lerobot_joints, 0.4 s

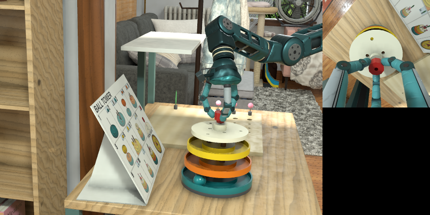R joints -39 68 44 37 -96 118, 509 435 214, 0 -1 -100, 36 -93 1, 30, tips 0 -23 151, 19 11 151, -21 12 151. Torso joints 615. Base. Camera 431 1729 585, 18 -95 -27, -98 -20 3
{"j1.pos": -39.3, "j2.pos": 68.3, "j3.pos": 44.4, "j4.pos": 37.4, "j5.pos": -96.4, "j6.pos": 118.2, "grip.pos": 20, "thumb_x.pos": 0.0, "thumb_y.pos": -23.1, "thumb_z.pos": 151.3, "index_x.pos": 19.3, "index_y.pos": 11.1, "index_z.pos": 151.4, "middle_x.pos": -20.7, "middle_y.pos": 11.9, "middle_z.pos": 151.4, "t1.pos": 615.2, "forward.pos": 0.0, "left.pos": 0.0, "turn_left.pos": 0.0}

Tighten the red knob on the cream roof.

{"j1.pos": -43.1, "j2.pos": 58.7, "j3.pos": 66.6, "j4.pos": 13.9, "j5.pos": -87.6, "j6.pos": 161.5, "grip.pos": 10, "thumb_x.pos": 0.0, "thumb_y.pos": -22.0, "thumb_z.pos": 151.3, "index_x.pos": 18.3, "index_y.pos": 10.1, "index_z.pos": 151.4, "middle_x.pos": -19.7, "middle_y.pos": 10.9, "middle_z.pos": 151.4, "t1.pos": 615.4, "forward.pos": 0.0, "left.pos": 0.0, "turn_left.pos": 0.0}
